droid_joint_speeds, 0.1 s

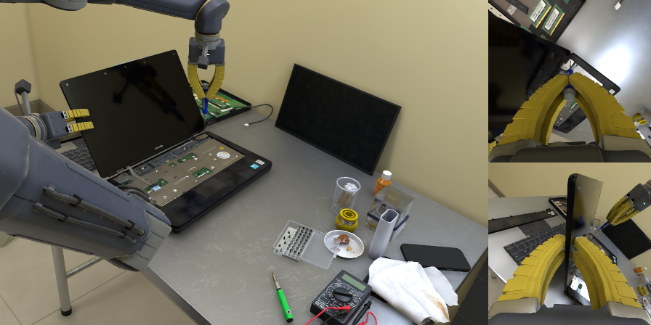R joints 41 -6 -93 97 0 -100 -100, 487 269 899, 89 35 -28, 45 -76 47, 10. L joints 84 9 -107 27 -104 88 -140, 819 207 906, 4 0 -100, 74 -67 3, 0. Camera 19 -612 1428, 65 53 -54, 68 -72 11

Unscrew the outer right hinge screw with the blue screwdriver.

[0.00, 0.00, 0.00, 0.00, 0.00, 0.00, 0.00, 0.93, -0.04, -0.03, 0.01, -0.07, 0.01, -0.02, -0.03, 1.00]
